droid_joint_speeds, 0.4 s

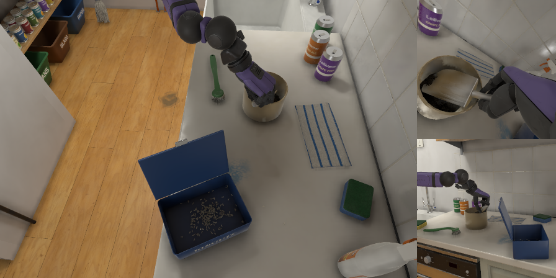R joints -26 44 51 -47 -54 2, 533 427 116, 4 2 -100, 32 95 3, 9, tips 16 35 122, 24 60 122, 6 58 122, -8 29 64, -17 31 57. Torso joints 522. Base. Camera 1048 345 710, -53 -7 -85, -10 99 -3

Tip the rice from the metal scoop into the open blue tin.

[0.01, 0.01, -0.01, -0.01, 0.00, 0.00, 1.00, -0.003, -0.001, 0.000, 0.000, -0.003, -0.002, 0.000, 0.000, 0.000, 0.000, 0.000, 0.000, 0.000, 0.000, 0.000, 0.000, 0.000, 0.000, 0.000]
